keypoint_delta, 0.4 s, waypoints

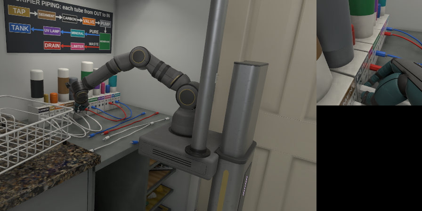R -391 393 1238, -59 75 28, 57 14 81, 0, tips 9 35 102, 12 54 106, 6 38 53. Base. Camera 447, 2 26 97, 100 -9 0

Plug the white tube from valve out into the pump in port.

R506502502500500500500500500t508527485i508461478m500500500 B500500500
